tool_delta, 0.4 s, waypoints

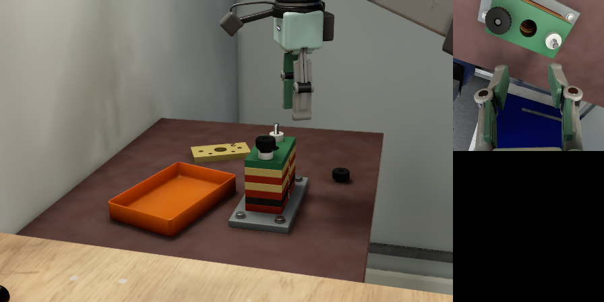R 93 244 800, 0 100 0, -15 0 99, 45. Base. Camera 399, -1 36 93, 100 3 0

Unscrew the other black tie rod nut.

R548468519501500591500 B500500500
